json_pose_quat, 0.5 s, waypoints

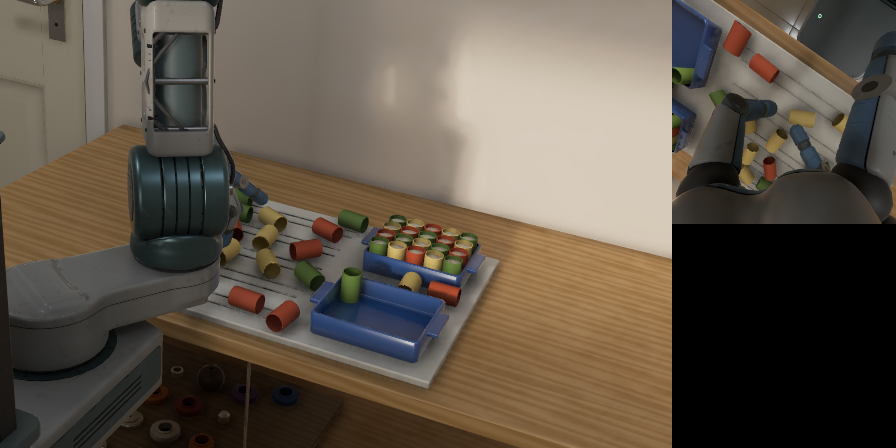R 409 -27 97, -4 -28 -96, 24 93 -28, 32, tips 0 -25 158, 124 0 138, 0 25 158, -124 0 138. Base. Camera -736 -620 764, 85 29 -44, 37 -93 9
{"arm": {"position": [0.409, -0.027, 0.097], "rotation": [0.003, -0.122, -0.982, 0.141], "gripper": 0.032, "thumb": [0.000, -0.025, 0.158], "index": [0.124, 0.000, 0.138], "middle": [0.000, 0.025, 0.158], "ring": [-0.124, 0.000, 0.138]}, "base": [0.000, 0.000, 0.000]}

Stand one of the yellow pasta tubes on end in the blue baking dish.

{"arm": {"position": [0.381, 0.092, 0.078], "rotation": [0.008, -0.027, -0.956, 0.294], "middle": [0.000, 0.025, 0.157]}}
